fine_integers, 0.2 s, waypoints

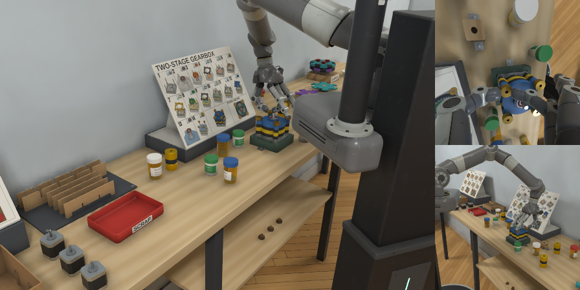R 603 -4 109, -21 -11 -97, -87 -43 24, 18, tips 0 -24 158, 30 101 174, 0 17 161, -30 99 175. Base. Camera -662 644 647, 85 -29 -44, -32 -95 1
60320,-400,10871,24860,-15491,-1860,1755,0,-2388,15836,3034,10053,17398,0,1697,16076,-3034,9892,17486,0,0,0

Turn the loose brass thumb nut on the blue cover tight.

60227,-365,10762,20761,-21098,-2542,303,0,-1876,15599,3034,9787,17492,0,801,15629,-3034,9751,17556,-2,3,3
